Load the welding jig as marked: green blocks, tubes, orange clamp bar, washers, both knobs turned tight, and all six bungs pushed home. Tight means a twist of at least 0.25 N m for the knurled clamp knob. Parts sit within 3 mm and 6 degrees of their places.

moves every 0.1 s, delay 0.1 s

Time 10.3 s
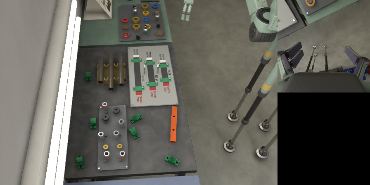C553 R569750587500600500534500594120e653707615

hold
B501501503
B505503511
B511506522
B516509534
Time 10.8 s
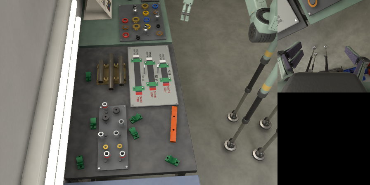C553 R565750583500600500531500595120e648707613

B521512544
B525515554
B529518562
B532520569
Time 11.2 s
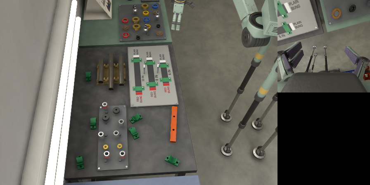C553 R544750558500600500517500599120e622707600

B534521574
B536523578
B537523580
B537524581
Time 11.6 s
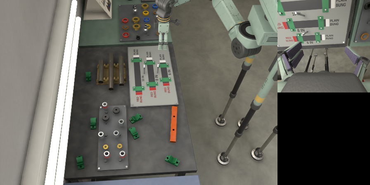C553 R522750515500600500495500600120e588707573

B536523580
B535523577
B533521573
B530519566
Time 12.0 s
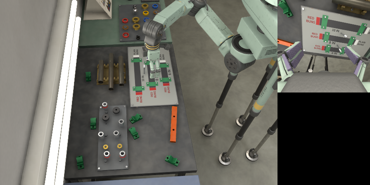C553 R509750468500600500473500596120e561706540

B528517560
B524514550
B519511542
B514508530
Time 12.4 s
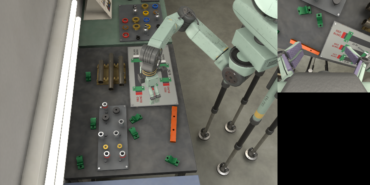C553 R506750435500600501459500591120e547706513

B509505520
hold
hold
hold
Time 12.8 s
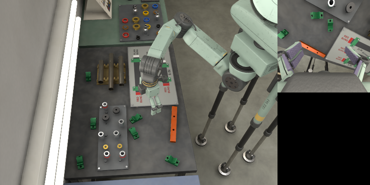C553 R507750427500600500455500589120e545706507

hold
hold
hold
hold
R502499496500502500500
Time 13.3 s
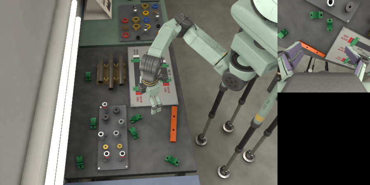C553 R507750427500600500455500589120e545707508

R505500490500505500460
R511504478500510500460
R516510467500515500460
R519514460500519500460
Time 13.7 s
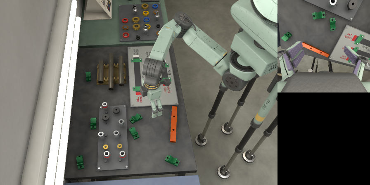C553 R511752419500600500468500595110e542704503

R520517459500520500460e481504473
R520518459500520500460e479509471
R520520458499520500460e481507470
R519520459499520500460e481511469
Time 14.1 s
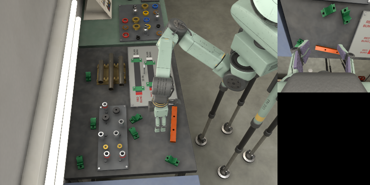C553 R519759402500600501496499600074e535705491

R519521460499520500500e482512467
R519522461500520500500e485507466
R519522461500520500500e489500464
R519523461499520500500
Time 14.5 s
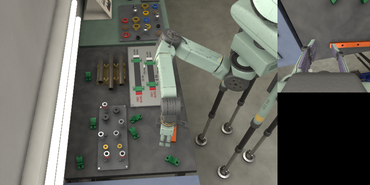C553 R527768386500600501524499597043e528708476

R517523463499519500500
R513518472499515500500
R509513480499511500500
R505506491499506500500
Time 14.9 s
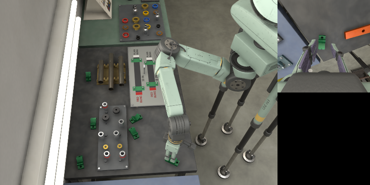C553 R533776374500600500545499589043e526709464

R502502497
hold
hold
R499510500
R499520500
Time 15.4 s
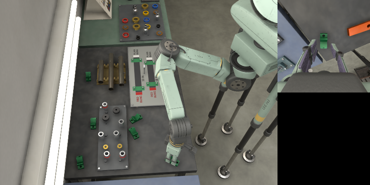C553 R533777373500600500546500589043e526709463

R500526500
R500523500500500501460
R500515500500500501460
R500507500500500500460
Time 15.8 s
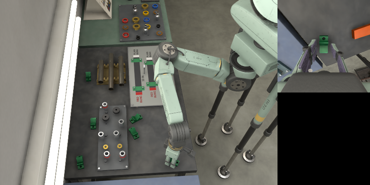C553 R533786373500600500546500589039e524713462

R500502500500500500464
hold
hold
R500495502
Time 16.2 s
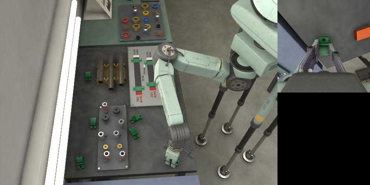C553 R533787373500600500546500589026e524714462

R500490506
R500485519500498500500
R500484533500495500500
R499485546500493500500
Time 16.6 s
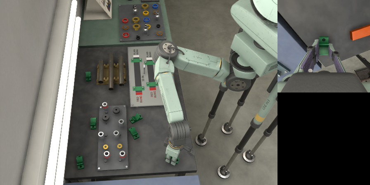C553 R533783378499600500545500590026e526711470

R499489553500493500500
R500492556501493499500
R500494557501493499500
R500495556501492499500
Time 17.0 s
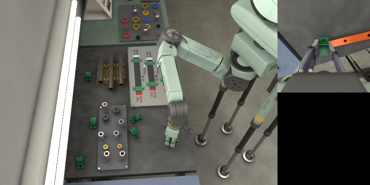C553 R533778400499600499535501594026e534710493

R499495557501492500500
R499495558501492500500
R500496557501493500500
R500497557501493499500
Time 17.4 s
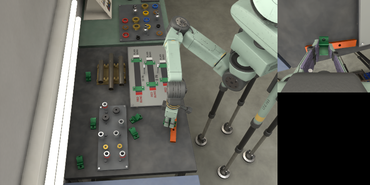C553 R532776423499600499525501597026e548714515

R500498557501493499500
R500499557500492500500
R499500557500492500500
R499501556501493500500e550514530
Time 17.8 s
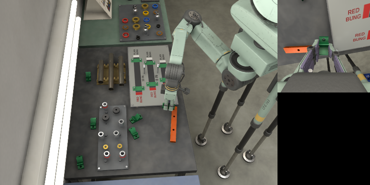C553 R533776446499600499514501599026e568721532

R499501557501493500500e552513526
R500502557501492500500
R500503557501492500500
R499504557501493500500
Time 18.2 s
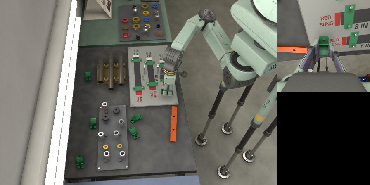C553 R532776469499600499504501600026e589727542

R499504555501493500500
R499504542501494500500
R499503529501496500500
R499502515
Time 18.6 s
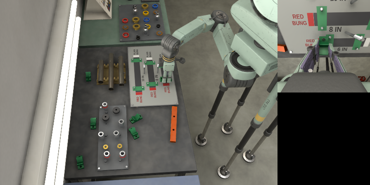C553 R532778489499600499494501600026e603732545

hold
R500500500
hold
hold
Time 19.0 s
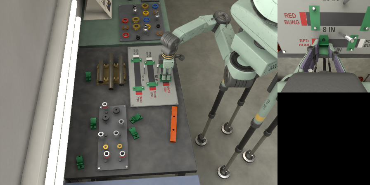C553 R532778491499600500494500600026e604733545

R500504500500500499500
R501509500
R501512499
R501512499
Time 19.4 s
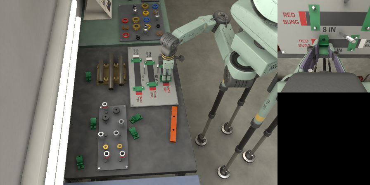C553 R532781491500600500494500600026e604734545

R500510500
R500507500
R500503500
hold
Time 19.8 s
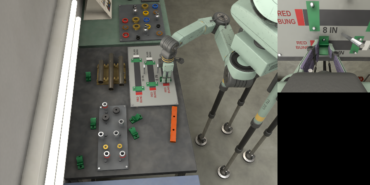C553 R532784491500600500494500600026e604735545

hold
R500501499500500500517
R500500499
R500499499
R500496500
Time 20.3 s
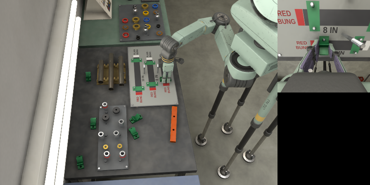C553 R532784491500600500494500600033e604735545

R500491500
R499486500
R497479496
R493475490500498500500e488473496
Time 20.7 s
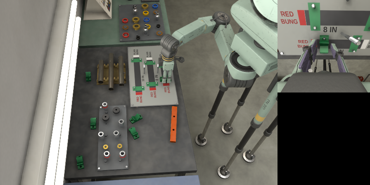C553 R532780491500600500494500600043e603732544

R485480476500495500500e474464492
R477488464500492500500e459471489
R471494456500490500500e446486486
R470498455500490500500e443494482
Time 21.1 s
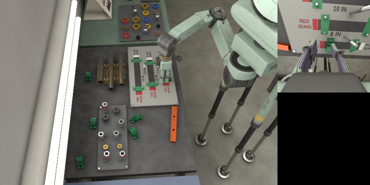C553 R525773480500600500486500599043e587721540

R470499454500490500500e445494479
R469500453499490500500
R470502454499489500500
R470503455499489501500
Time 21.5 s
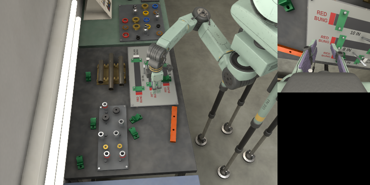C553 R513772461501600500472500596043e565719530

R470504454500490501500
R470506454500490501500
R469507454500490501500
R471508457499490501500
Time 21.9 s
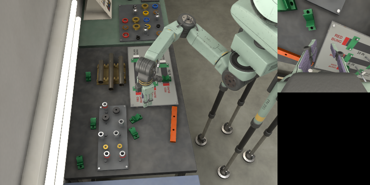C553 R500774441501600501457500591043e546720515

R477507466499492501500
R484505476499495500500
R492503489500498500500
R497501497500499501500
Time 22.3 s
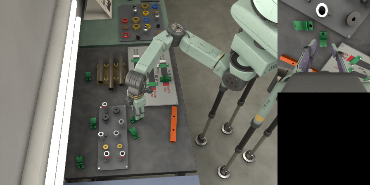C553 R492777429501600500449501586043e538721505

hold
hold
hold
R500510500
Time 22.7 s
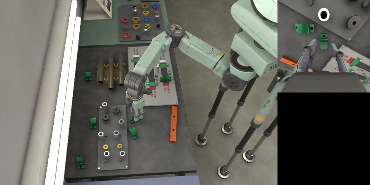C553 R491777429500600500448500586043e538721506

R501519500
R501526501
R500523501499500500460
R500516501499500500460
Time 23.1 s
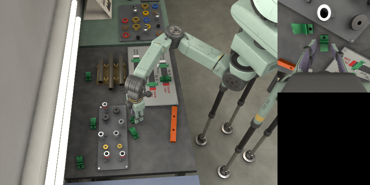C553 R492784429500600500448500586043e538726506

R500507500500500500460
R500501500500500500461
hold
hold
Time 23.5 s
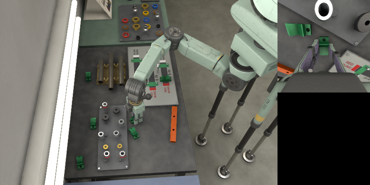C553 R492787429500600500448500586026e538727507

hold
hold
hold
R500495502500501500500
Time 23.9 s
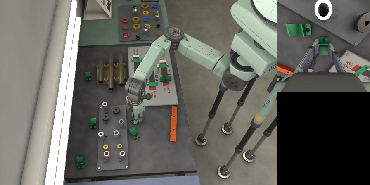C553 R492787429500600499448501586026e538727507

R500489505500502500500
R501483518500505500500
R503481531500509500500
R504485544500513500500
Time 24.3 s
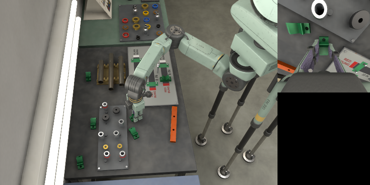C553 R492782434500600499453501588026e542724511

R504491551500515500500
R504494556500516499500
R504495555500516499500
R504496554500516500500
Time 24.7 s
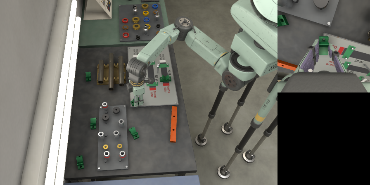C553 R494778455500600499473501596026e555723524

R504498553500516500500
R503501542500512500500
R502502529501508500500
R501502513501504500500
